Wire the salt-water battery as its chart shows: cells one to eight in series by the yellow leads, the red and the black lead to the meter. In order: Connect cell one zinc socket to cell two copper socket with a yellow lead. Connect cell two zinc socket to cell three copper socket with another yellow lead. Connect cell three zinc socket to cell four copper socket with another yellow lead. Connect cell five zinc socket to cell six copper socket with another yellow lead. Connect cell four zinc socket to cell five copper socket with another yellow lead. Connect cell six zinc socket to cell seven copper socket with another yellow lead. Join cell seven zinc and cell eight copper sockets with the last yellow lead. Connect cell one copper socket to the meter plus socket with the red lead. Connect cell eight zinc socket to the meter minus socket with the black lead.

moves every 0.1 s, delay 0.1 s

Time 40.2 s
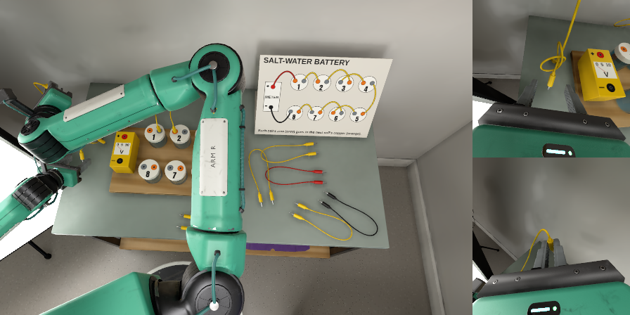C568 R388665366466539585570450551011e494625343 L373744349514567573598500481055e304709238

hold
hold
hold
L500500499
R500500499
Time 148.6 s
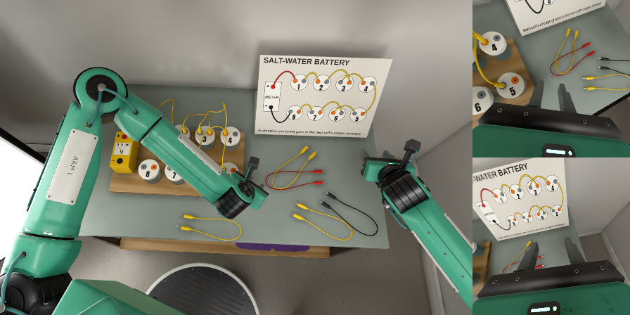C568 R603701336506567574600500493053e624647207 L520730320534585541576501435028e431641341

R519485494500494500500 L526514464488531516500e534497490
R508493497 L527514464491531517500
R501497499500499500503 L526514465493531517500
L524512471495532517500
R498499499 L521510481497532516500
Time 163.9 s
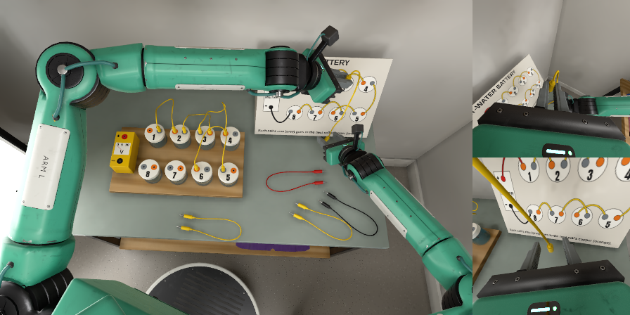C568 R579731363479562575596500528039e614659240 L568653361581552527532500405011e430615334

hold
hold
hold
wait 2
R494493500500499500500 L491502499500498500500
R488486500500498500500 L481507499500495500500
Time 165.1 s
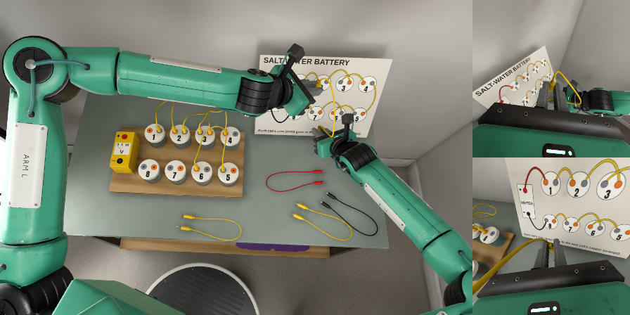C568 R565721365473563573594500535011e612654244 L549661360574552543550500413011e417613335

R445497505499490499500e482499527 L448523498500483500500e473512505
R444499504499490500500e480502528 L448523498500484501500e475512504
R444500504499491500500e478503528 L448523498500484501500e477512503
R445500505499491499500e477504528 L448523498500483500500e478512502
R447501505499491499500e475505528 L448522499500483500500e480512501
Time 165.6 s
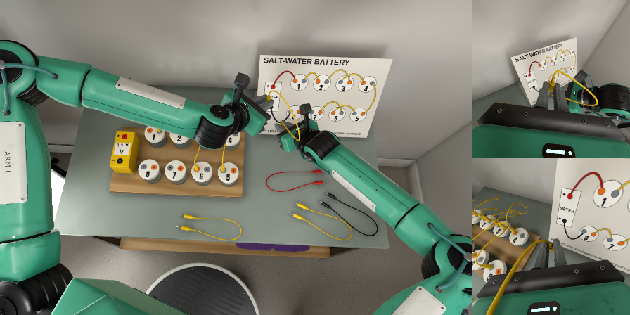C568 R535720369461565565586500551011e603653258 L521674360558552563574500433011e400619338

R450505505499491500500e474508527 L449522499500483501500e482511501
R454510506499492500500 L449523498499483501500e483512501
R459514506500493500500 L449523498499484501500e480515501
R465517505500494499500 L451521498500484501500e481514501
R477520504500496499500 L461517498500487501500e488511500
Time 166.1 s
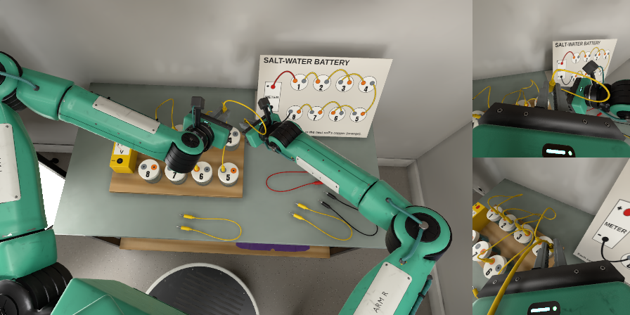C568 R507726373451567556576500565011e586658274 L490687359534552579592499461011e386627338

R488521501500498500500 L474512498500491501500e493507500
R497516500 L488506499500495501500
R500510499 L496501499
R501504499
hold
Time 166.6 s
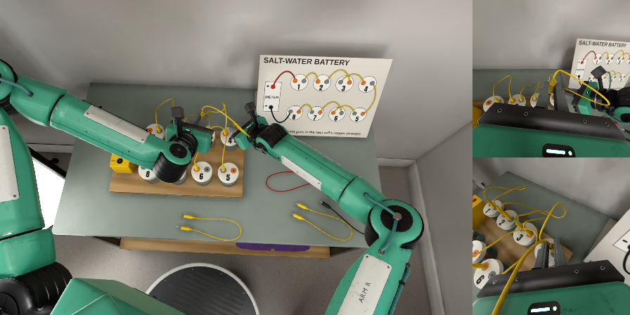C568 R502734375450567555574500567011e583664276 L480692359524552582596500472011e384628337

hold
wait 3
R501499498 L501499498
R502499498 L502499498
hold
hold
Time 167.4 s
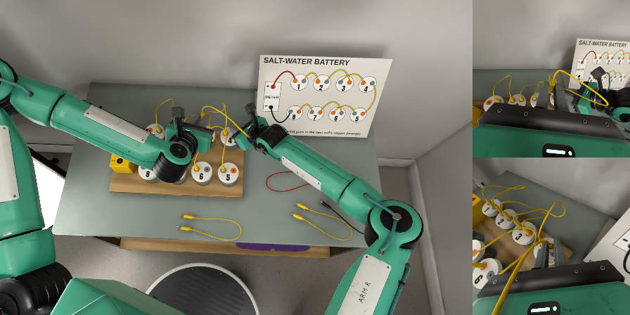C568 R503735375450567555574500567011e583664276 L480692359524552582596500472011e384628337

hold
R500501498
R500503498
R500505498 L501499499
R500506498
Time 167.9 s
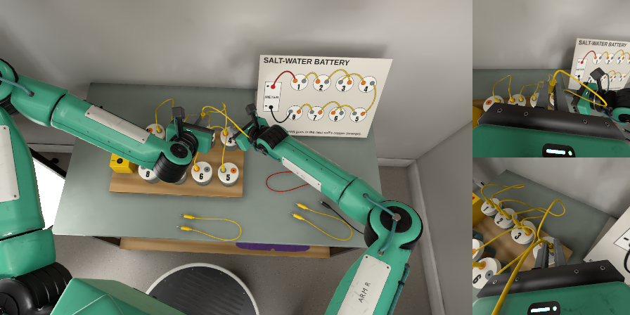C568 R503736374450567555574500567011e583665276 L480692359524552582596500472011e384628337

R500505499
R500503499
R500502498
hold
hold
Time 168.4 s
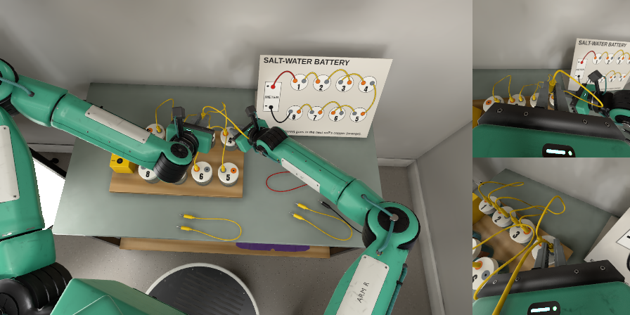C568 R503738374450567555574500567011e583667276 L480691359524552582596500472011e384628338

hold
R500505498
R500509499
R500511499
R500511499
hold
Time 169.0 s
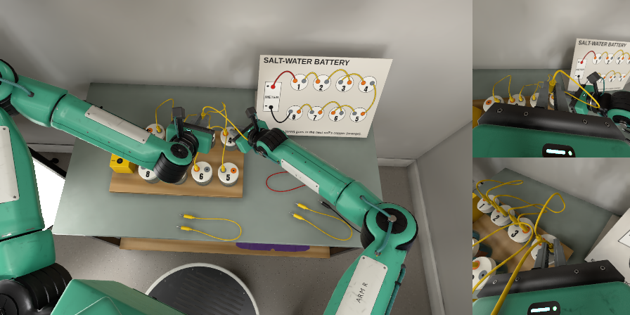C568 R503740374450566555574500567011e582669276 L480691358524551582596500472011e384628338

hold
R500506498
hold
R500505498
R500502498
R500499498
R500498498
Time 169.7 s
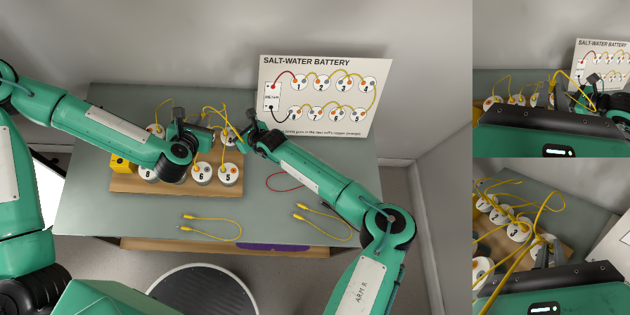C568 R503741375450566555574500567011e582669276 L480692359524552582596500472011e384629338

hold
hold
L500499498
R500498498500500500510
R500498498500500500508
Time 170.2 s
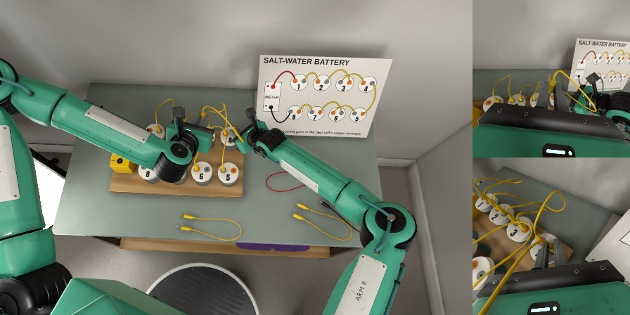C568 R503741375450567555574500567021e582669276 L480692359524552582596500472011e384629338

hold
R502498497
R504495495500500500503 L501500498
R510488490 L505503495500498500500
R518481486 L511507491500495500500
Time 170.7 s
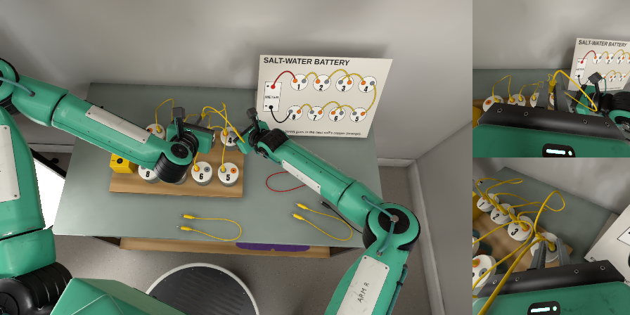C568 R505738373450567555574500567022e585667274 L481692358523552582596500473011e386629338

R529475485 L522515484500491500500
R539473486500502500503 L531522478500487500500e569516512
R549480488500504500500 L535526475501485501500e581518507
R554487492500506500503 L536527473501484501500e585510498
R556493495500508500500 L536527472500484500500e585503488
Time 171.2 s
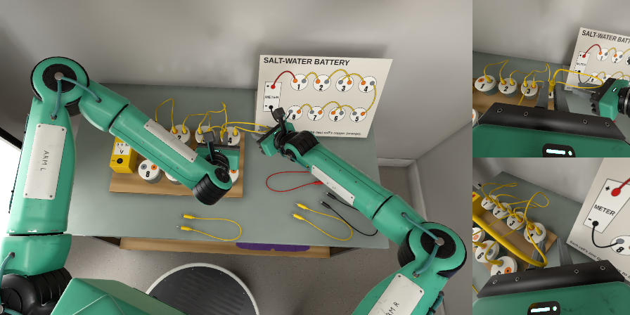C568 R528727367453567558578500563028e600660261 L497705347502551586600500497011e423636342

R557495496500509500500 L533527474500485500500e573513485
R553496496500509500500 L522528479500488500500e551521488
R545498497500508500500 L509531486500492499500e534515490
R530498499500505499500 L495532493500496499500e517512495
R516498499500503499503 L486532498e504516500
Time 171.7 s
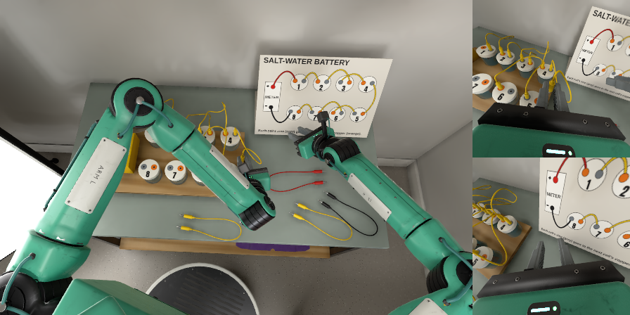C568 R555726365462567564586500551028e609659249 L507722338485551585599500517011e450643335

R505499500 L484530500
L488526500
L492518500
L496510500
hold
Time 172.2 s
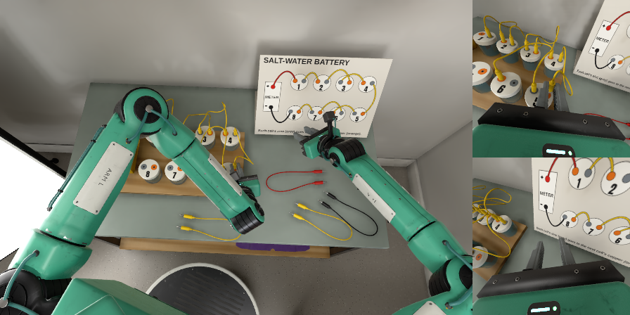C568 R556726365463567564587500550031e610659248 L502734338486551585599500517011e449650336

L498500499
hold
hold
hold
hold
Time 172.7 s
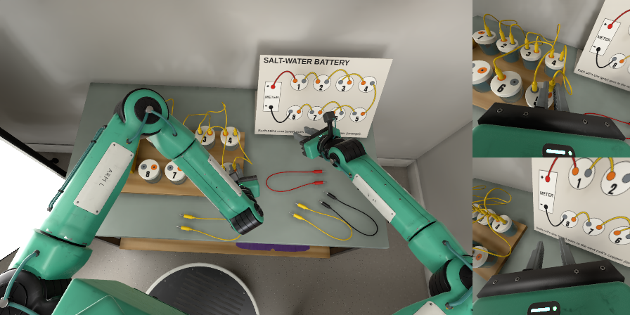C568 R556726365463567564587500550031e610659248 L501734338486551585599500517011e449651336

hold
R497499500 L498499500
hold
L498499500
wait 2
L498502499
L498505499
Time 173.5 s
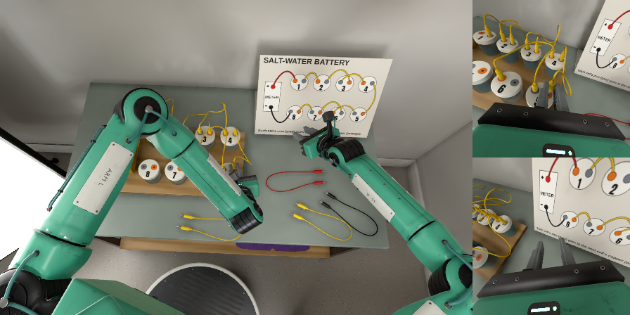C568 R556726365463567564587500550031e609659249 L501734338486551585599500517011e449651337

L498507500
L499508500
L499507499
L499505499
hold
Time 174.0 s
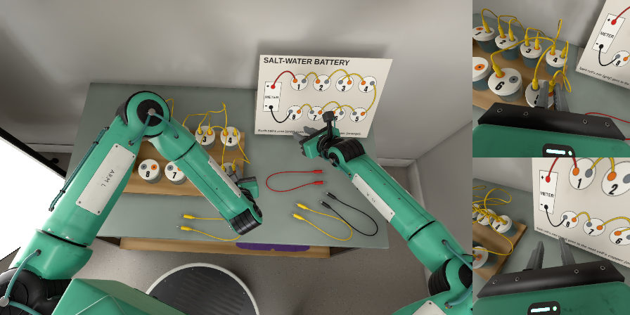C568 R556726365463567564587500550031e609659249 L501738338486551585599500517011e449654336

hold
hold
L498505500
L498509500
L499510500
L499511500
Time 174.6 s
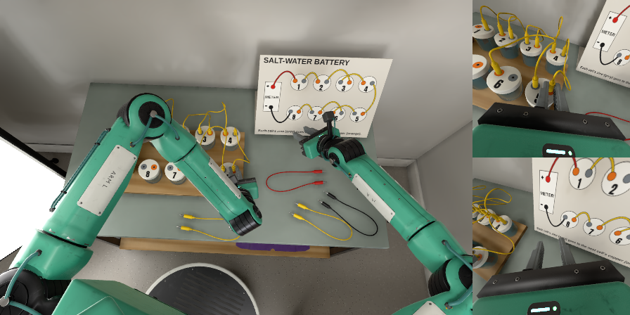C568 R556726365463567564587500550031e609659249 L501740338486551585599500517011e450655336

L499510500
hold
hold
L499502500
L498499500
hold
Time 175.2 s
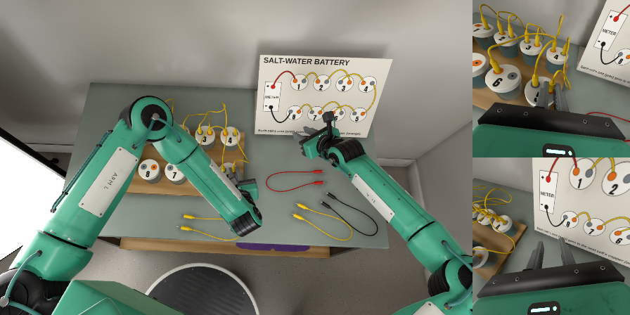C568 R556726365463567564587500550031e609659249 L501741338485550585599500517011e450656336

L499498499
hold
hold
L499498499500500500510
L499498499500500500508
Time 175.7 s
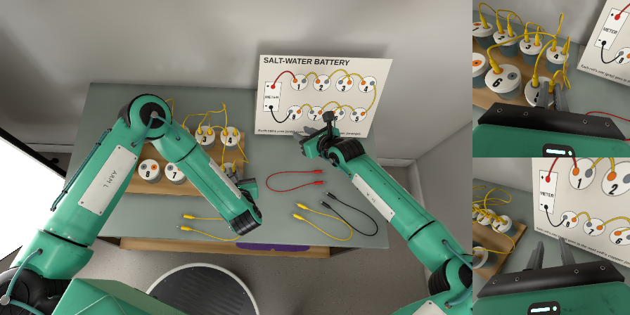C568 R556726365463567564587500550031e609659248 L501741338486552584599500517012e450656336

hold
hold
R498498499
R496493495497502498500 L499499497
R493486490492506496500 L500497494500500500503
R489474483485512493500e490454513 L500489488e506494498
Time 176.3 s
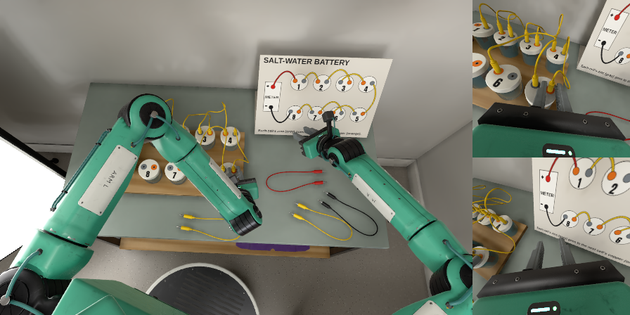C568 R555724364466570563588500548031e609653249 L501741338485552584599500517020e450656336

R486464476480516491500e484444516 L501480483500500500504
R484457472476519490500 L503469482500502500500
R484456470473521491500 L505463484499506500517
R483455470471521494500 L509466489498515500500
R482456470471520496500 L513473494497522500511
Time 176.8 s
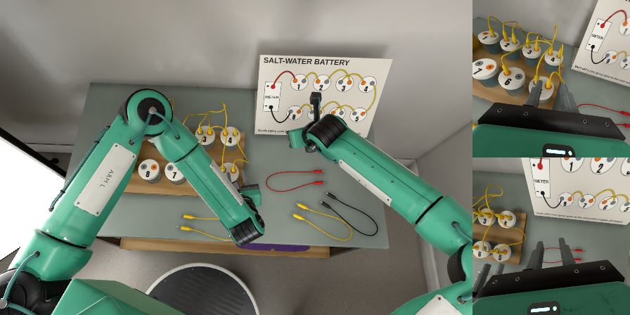C568 R548704350494594534599500516031e598625258 L504726329492553585600500509043e450644335

R482456469471520498500 L512482497497522500500
R481455469471520501500 L510489498497518500500e485479502
R481454469471520504500 L506494499498511500500e490487501
R483457469472521505500 Le495495501
R488471471476523507500 L500499499500501500500
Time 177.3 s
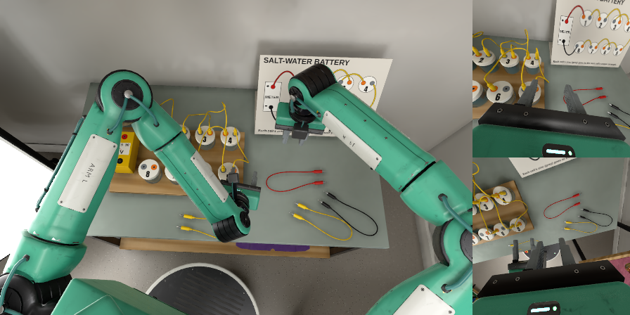C568 R538679334495598483597500477031e586614264 L509719328518556581598500478054e444634336

R494489473481525508500e506503497
R505514475488529506500
R513535477495532503500
R518546478498534502500
R518548479499534502500
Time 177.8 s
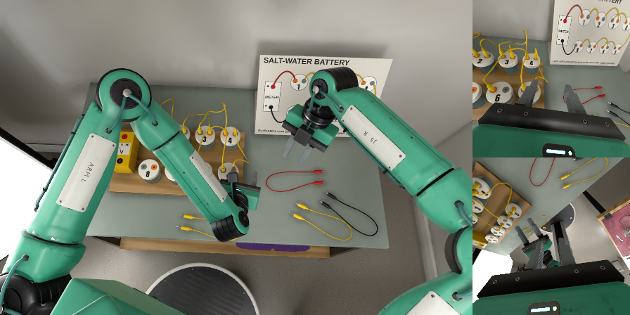C568 R539682322473591468575499434031e594617257 L509719328518557580597500477054e445634336

R518549480500534502500
R518549480500534502500e527517467
R518549480500534501500e523516468
R518549481500534501500e525527465
R517549481500534501500e526538462
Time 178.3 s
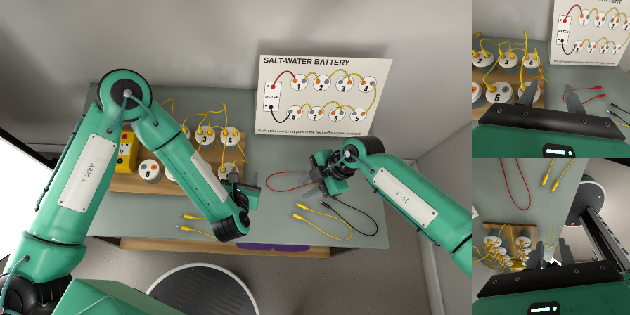C568 R551713310455589494512500401031e614630234 L509719328518556580597500477054e444634336

R517548481501533501500e522540462
R514546484501528501500e515534470
R509544488501522501500e509533481
R502540494500514500500e504528495
R498534499500506500500e499519508
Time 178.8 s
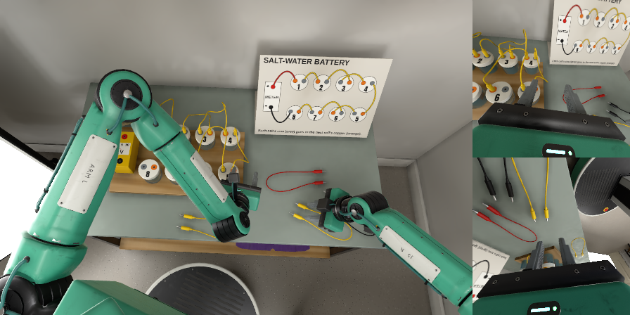C568 R559738302455588517464500407031e622646220 L509719328518556580597500477054e444634336

R497525501e498512510 L499500500
R497514500
R498506499
hold
hold
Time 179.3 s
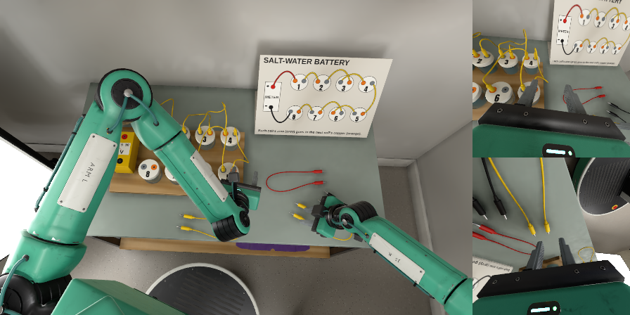C568 R558750302456588520459500409031e621652223 L509719328518556580597501477054e445634336

hold
R498506502
R497514504500501500500
R495521506500502500500
R495524506500502500500
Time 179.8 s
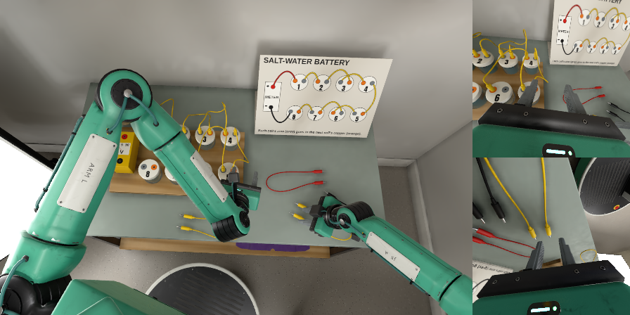C568 R558754303457588520458500409031e621654225 L509719328518556580597500477054e445634336

R496521504
R497515501
R497510500
R498507500
hold
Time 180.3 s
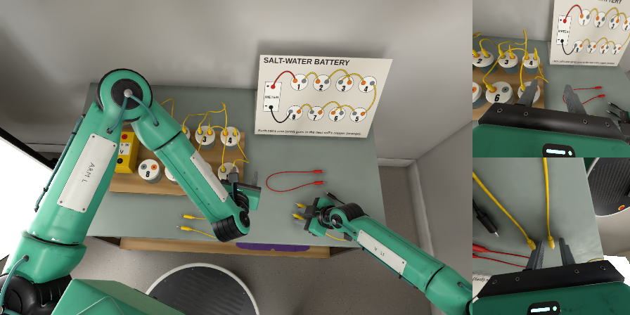C568 R556764305457588520457500410031e619660230 L509719328518556580597500477054e445634336

R499500499
hold
R498500499
hold
R498502499
R498503499
R498504499
hold
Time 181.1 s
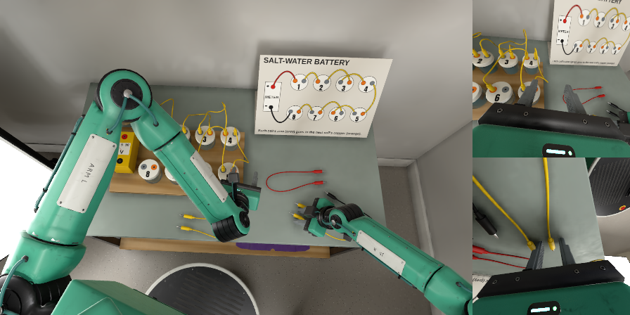C568 R557765305457588521456500410031e618660230 L509719328518556581597500477054e445634336

hold
R498502499500500499489
R498500499500500499469
R498500499500500500500
hold
R499500500
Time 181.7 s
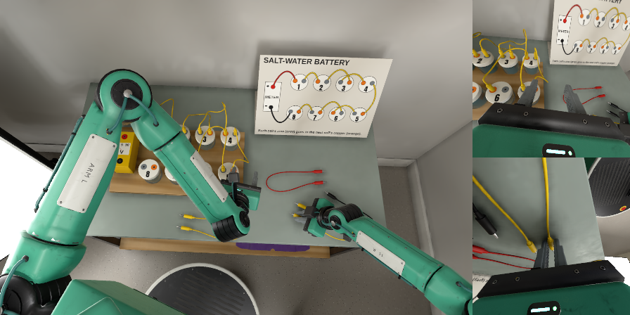C568 R556765305457588521456500410011e618660231 L509719328518556580597500477054e445634336

hold
hold
hold
R499495500
R499489499
R499478499499499499500
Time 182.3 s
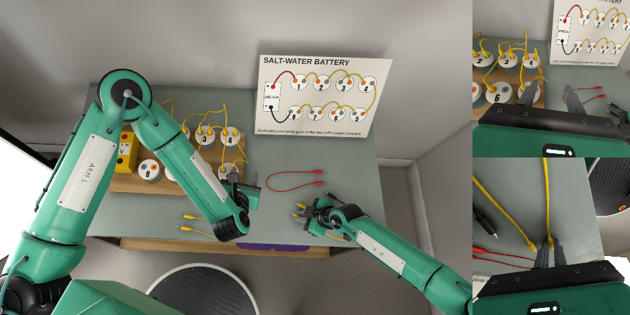C568 R557764305457588521456500410011e618660230 L509719328518556580597500477054e445634336

R499468500497496498500
R500461500494490494500
R501458500490484490500e492469519
R501457500487477486500
R501458499486472482500
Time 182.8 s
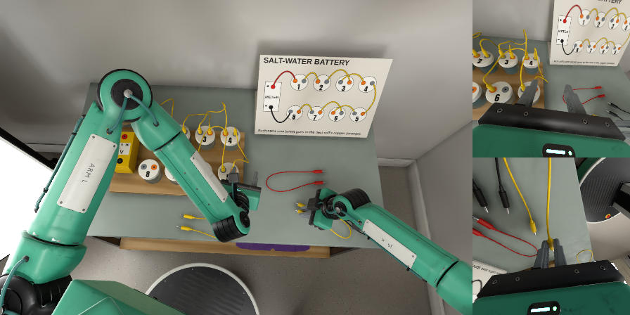C568 R557747305463592507469495405011e618649233 L509719328518556581597501478054e444634336

R502457500487470479500
R502458499489469478500
R502458499491468478500
R502457500493467477500e465460530
R501457500496466476500e465458523
